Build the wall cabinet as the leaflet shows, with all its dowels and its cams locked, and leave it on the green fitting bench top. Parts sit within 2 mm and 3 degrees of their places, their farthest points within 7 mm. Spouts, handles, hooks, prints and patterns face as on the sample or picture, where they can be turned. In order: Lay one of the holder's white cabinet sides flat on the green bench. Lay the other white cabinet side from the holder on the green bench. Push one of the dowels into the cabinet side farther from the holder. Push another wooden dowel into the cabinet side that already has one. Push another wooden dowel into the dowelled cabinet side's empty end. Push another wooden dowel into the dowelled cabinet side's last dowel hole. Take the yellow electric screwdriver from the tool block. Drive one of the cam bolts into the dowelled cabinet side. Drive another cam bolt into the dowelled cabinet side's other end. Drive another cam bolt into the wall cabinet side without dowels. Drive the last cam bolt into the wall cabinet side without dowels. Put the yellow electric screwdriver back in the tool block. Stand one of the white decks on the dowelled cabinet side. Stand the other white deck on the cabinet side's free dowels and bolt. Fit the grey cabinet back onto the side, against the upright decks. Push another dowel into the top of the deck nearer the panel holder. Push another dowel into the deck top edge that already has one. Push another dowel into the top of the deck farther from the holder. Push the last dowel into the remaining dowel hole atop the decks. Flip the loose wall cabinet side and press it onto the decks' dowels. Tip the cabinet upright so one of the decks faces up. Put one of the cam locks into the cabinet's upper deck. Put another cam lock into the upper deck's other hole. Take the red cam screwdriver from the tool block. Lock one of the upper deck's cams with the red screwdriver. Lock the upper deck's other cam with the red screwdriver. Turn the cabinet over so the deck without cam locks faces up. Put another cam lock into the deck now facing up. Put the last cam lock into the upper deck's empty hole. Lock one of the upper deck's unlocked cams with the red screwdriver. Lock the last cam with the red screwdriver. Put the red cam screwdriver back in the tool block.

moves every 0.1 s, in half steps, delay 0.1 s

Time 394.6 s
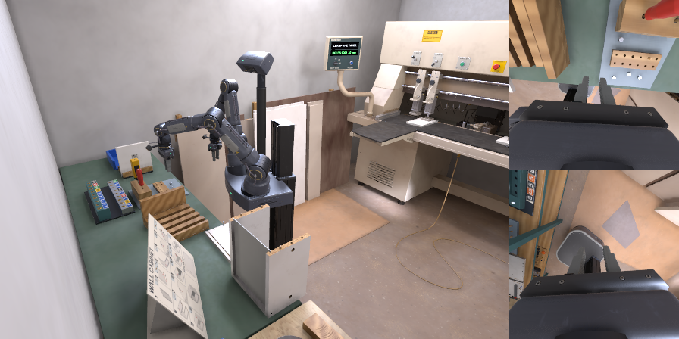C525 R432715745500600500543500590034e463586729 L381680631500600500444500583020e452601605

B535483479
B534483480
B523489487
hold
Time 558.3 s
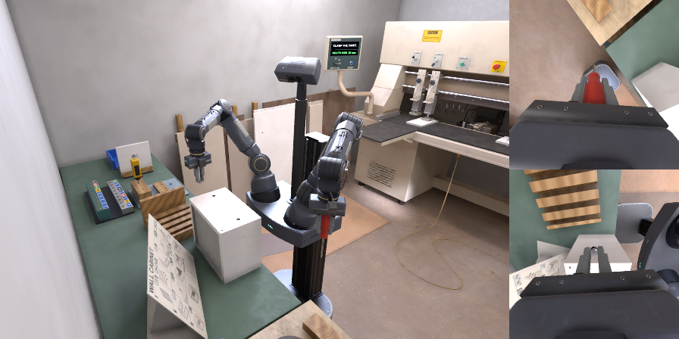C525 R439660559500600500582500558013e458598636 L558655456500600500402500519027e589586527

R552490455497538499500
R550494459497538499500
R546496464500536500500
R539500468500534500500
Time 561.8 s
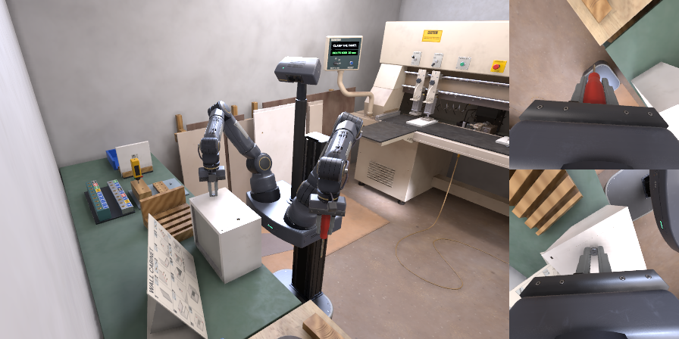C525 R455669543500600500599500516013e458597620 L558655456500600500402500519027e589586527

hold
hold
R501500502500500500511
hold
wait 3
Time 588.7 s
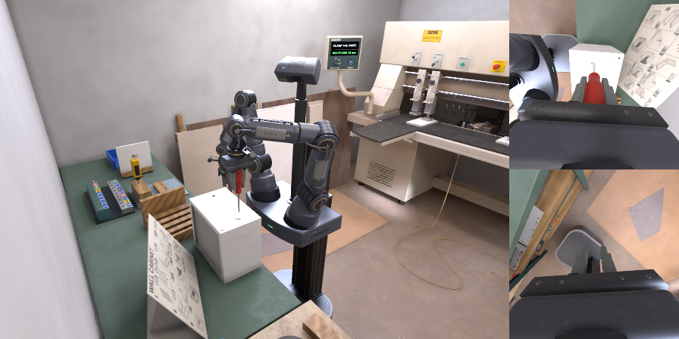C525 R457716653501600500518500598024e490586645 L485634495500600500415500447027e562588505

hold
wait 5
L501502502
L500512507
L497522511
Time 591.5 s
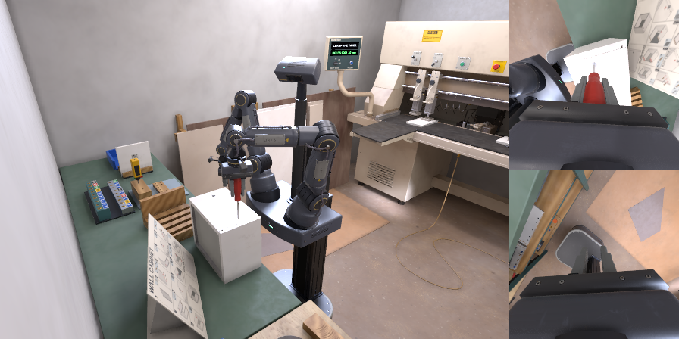C525 R457716653501600500518500598024e490586645 L484644498500600499401500488027e562588504

L503510498502604499500
L503510498502604499500
L504510500502604499500
L503510501501604497500
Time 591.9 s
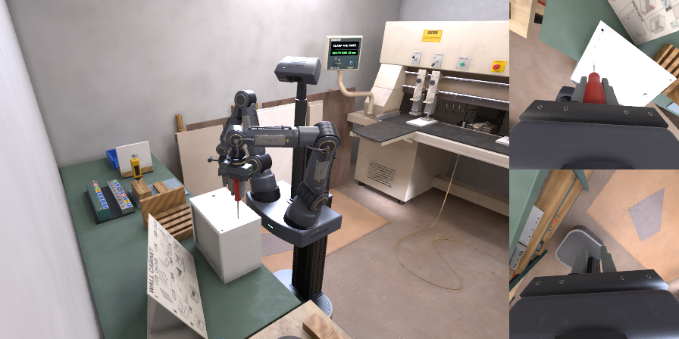C525 R457716653501600500518500598024e490586645 L484644498500600500420500559027e562588503

L502510499499606498500e500508486
L503510498502602499500
L503510498502602499500
L503510498502604499500
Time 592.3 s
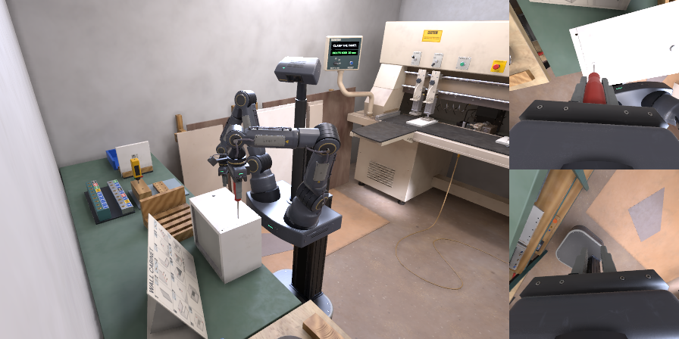C525 R457716653501600500518500598024e490587645 L484644498500600500482500598027e563590501

L503510498501604497500
L502510499501604497500
L502510499500600500500
L503510498500592500500
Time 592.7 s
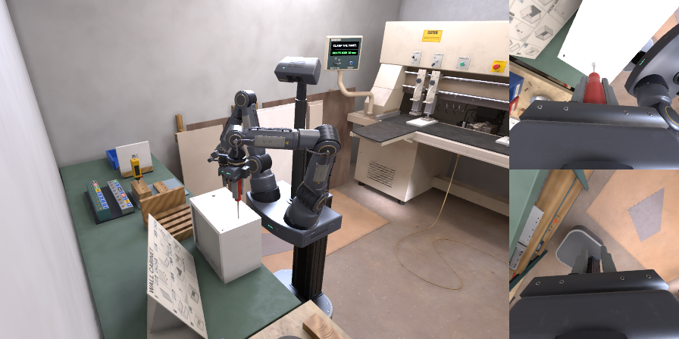C525 R457716653501600500518500598024e490587645 L484644498500600500555500584027e562590499

L503510498502576499500
L502510499501560497500e497508483
L502510499499542498500
L503510498500524500500
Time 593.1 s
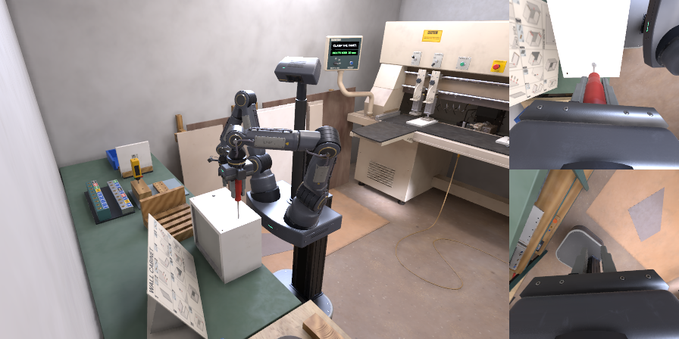C525 R457715653501600500518500598024e490586645 L484644498500600500591500541027e562591497

L503510498502514499500
hold
hold
hold
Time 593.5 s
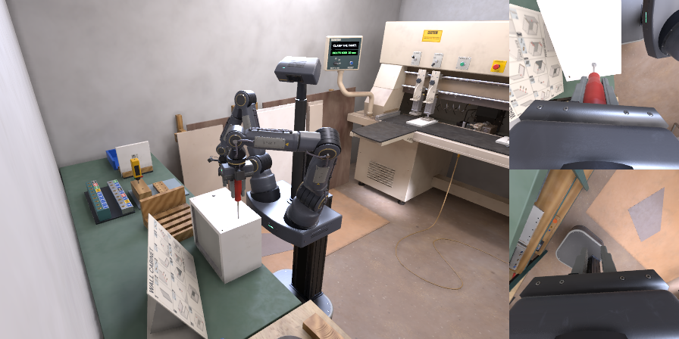C525 R457716653501600500518500598024e490586645 L484644497500600500595500531027e563592497

L503506501499492498500
L503498501499482498500
L503480501500484500500
L502462503500486500500
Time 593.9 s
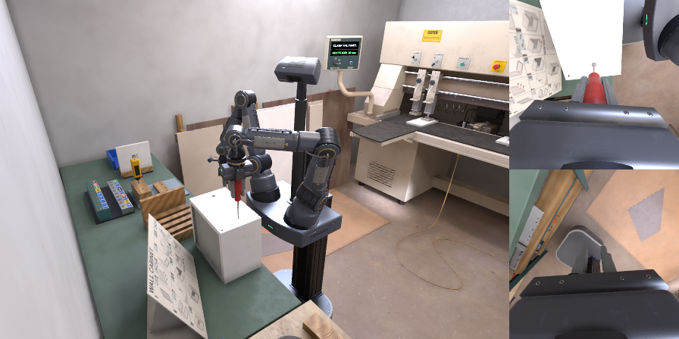C525 R457716653501600500518500598024e490586645 L484644498500600500593500537027e562592497

L495464515500470500500
L487474525500450500500
L480482536500428500500
L475484544500412500500
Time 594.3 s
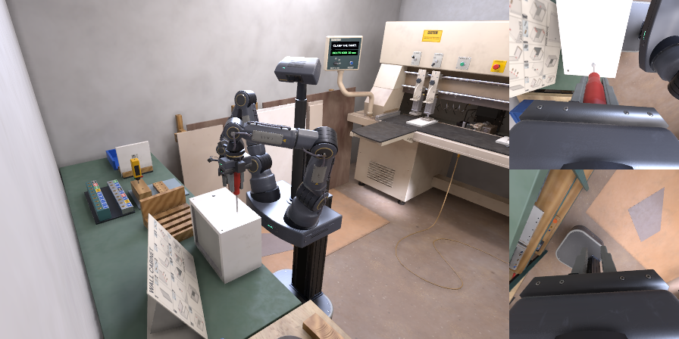C525 R457715653501600500518500598024e490586645 L483637500500600500582500558027e560591498

L473486547500404500500
L471484549501400502500
L471486549501398502500
L473488547500400500500
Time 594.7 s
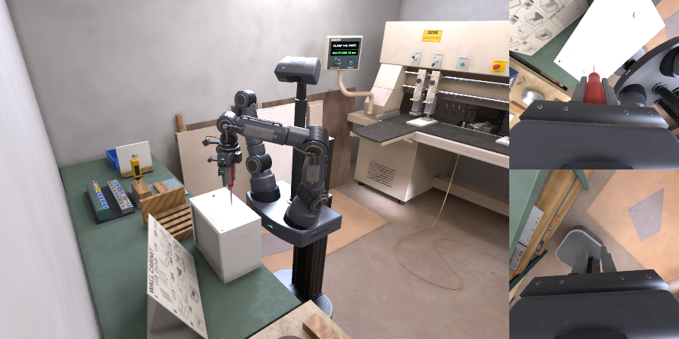C525 R457715653501600500518500598024e490586645 L476634510500600500525500597027e552591500

L472490546500398500500
L472492546500400500500e464500518
L474496545500400500500e466502517
L474498545498398501500
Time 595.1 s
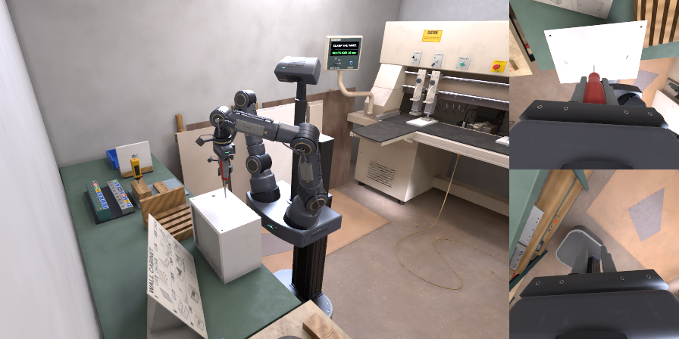C525 R457716653501600500518500598024e490586645 L470632520501600500453500588027e544590505

L474500545499400503500
L474504545501400502500
L475504544501396502500
L474506542500398500500
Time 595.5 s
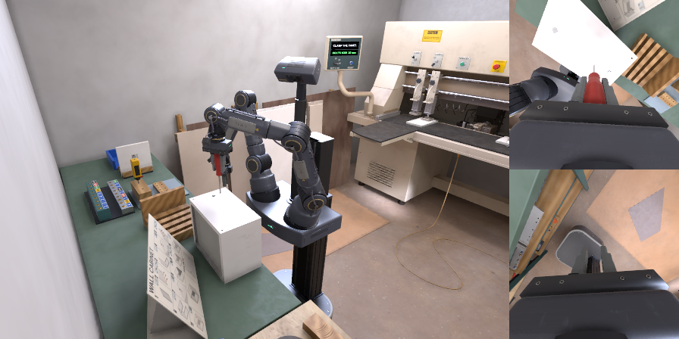C525 R457716653501600500518500598024e490586645 L463632530500600500406500533027e537590510

L475504539500406500500
L477504535500416500500
R503498501 L486502527499436503500
L492502517499456503500
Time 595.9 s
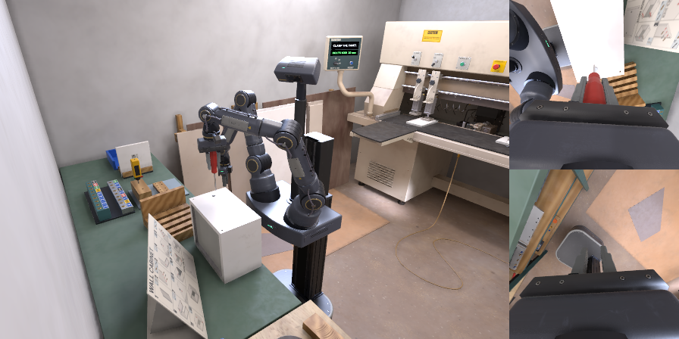C525 R457716653501600500518500598024e490586645 L457634538501600500407501464027e531590517

L498500508500478500500
L504498502500494500500
L504498500
hold
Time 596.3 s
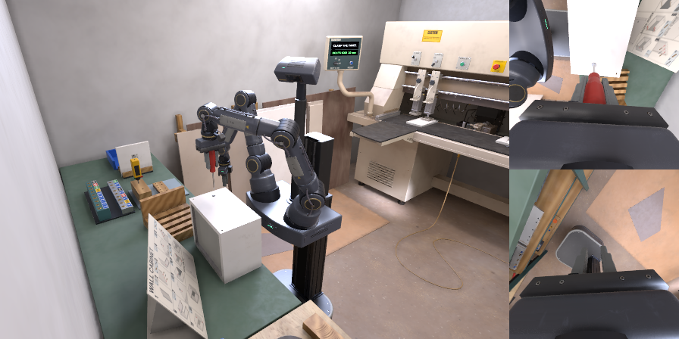C525 R457716653501600500518500598024e490586645 L456634541500600500416500446027e530590520

hold
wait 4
L506498499
Le497502492
hold
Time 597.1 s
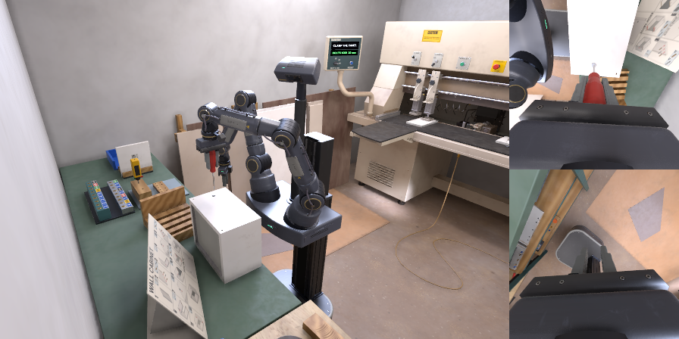C525 R457716653501600500518500598024e490586645 L456634541500600500416500446027e530590520

hold
hold
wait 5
L499510506
L496522509
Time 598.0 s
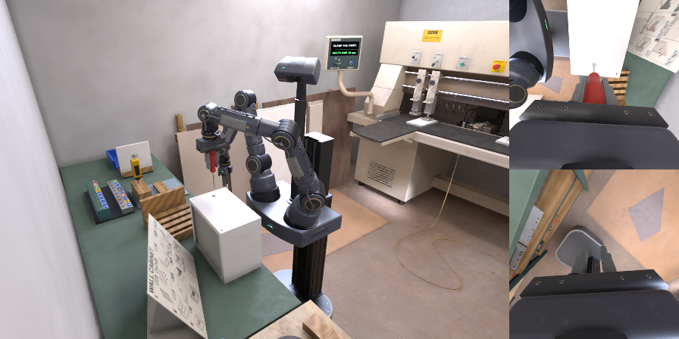C525 R457716653501600500518500598024e490586645 L456634541500600500416500446027e530590519

L495528510
L496526509
L500520504
L503514501
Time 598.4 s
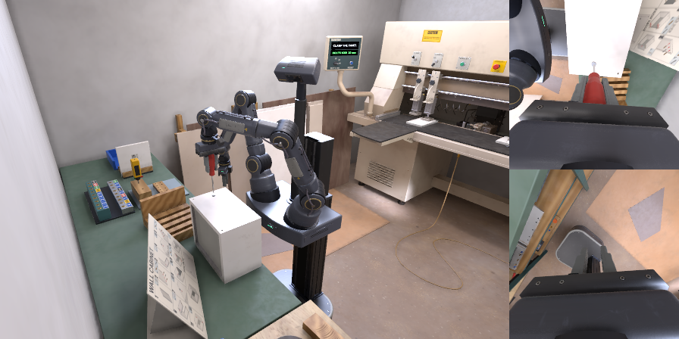C525 R457716653501600500518500598024e490586645 L455640543500600500416500446027e529591519

L504514500
L504514500
L504514500
L503512498
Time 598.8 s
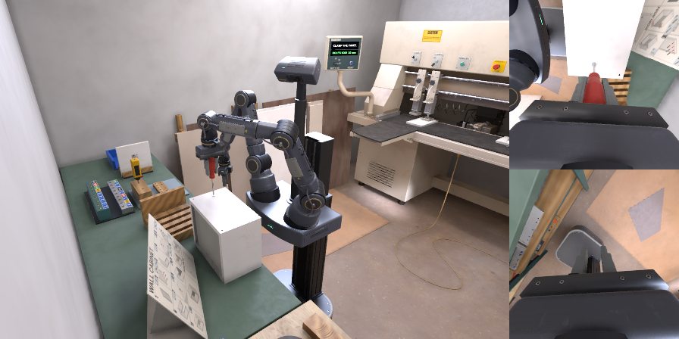C525 R457715653501600500518500598024e490586645 L455643543500600500416500446027e529591519

L503512498
hold
hold
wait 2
L503508498500516500500
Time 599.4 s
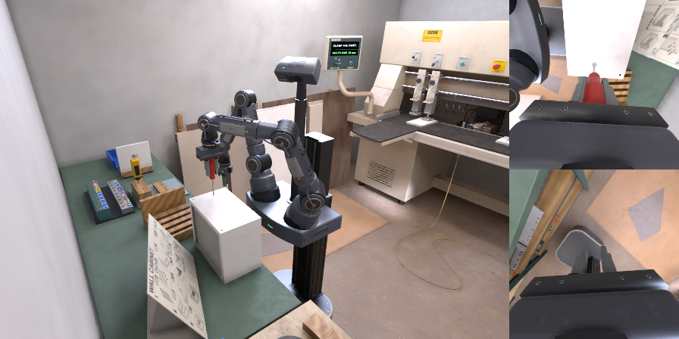C525 R457716653501600500518500598024e490586645 L455644543500600500416500446027e529591518

L503508498500536500500
L503508498499564498500
L502508499499588498500
L503508498499602498500
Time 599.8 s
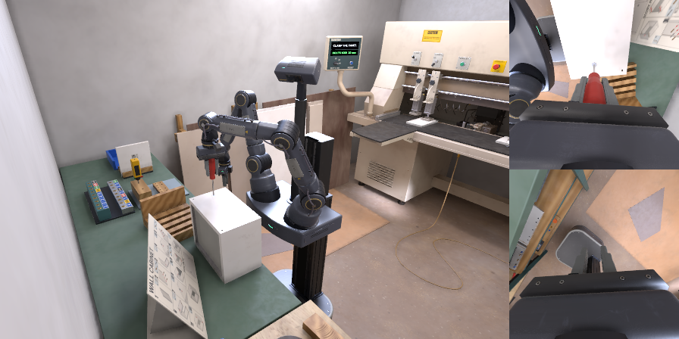C525 R457716653501600500518500598024e490586645 L455644543499600500405499469027e529591517

L503508498500604500500
L503508498500606500500e490514476
L503508498499602498500e487516475
L503508498499604498500
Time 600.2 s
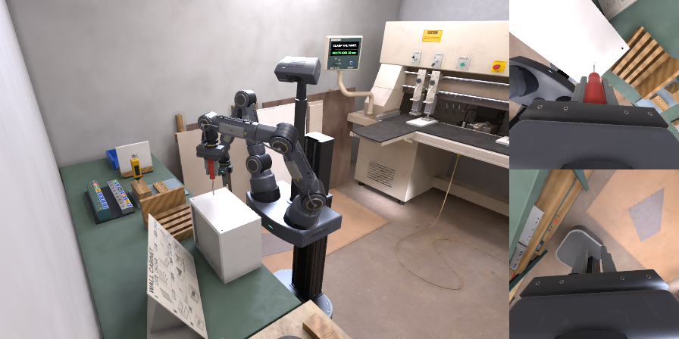C525 R457715653501600500518500598024e490586645 L455644543499600500409499542027e527593513

L503508498500602500500
L503508498500602500500
L503508498500606500500
L503508498499604498500
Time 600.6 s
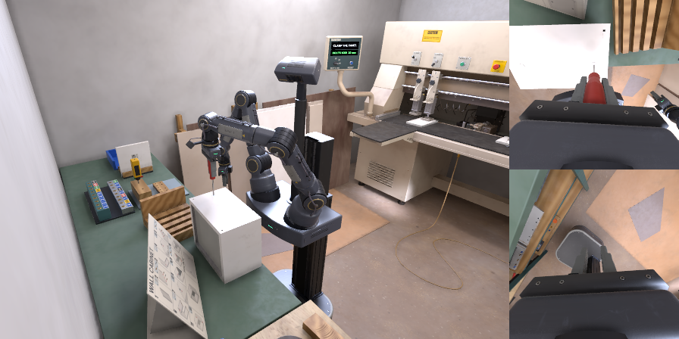C525 R457715653501600500518500598024e490586645 L455644543499600500464500593027e526595510

L503508498499604498500e483518477
L503508498499602498500e483520477
L503508498502606499500e485520479
L503508498502598499500e487518482
